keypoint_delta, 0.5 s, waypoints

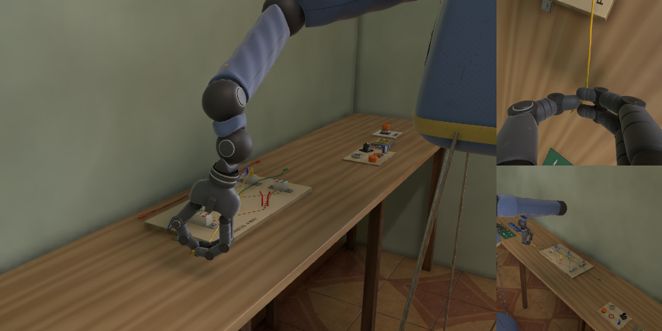R -117 538 1049, -33 94 5, 92 33 -21, 0, tips 0 -11 159, 15 5 159, -15 8 160. Base. Camera 604, 0 31 95, 100 0 0

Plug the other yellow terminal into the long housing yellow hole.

R471556527566519491568507491t500502499i500500500m500497498
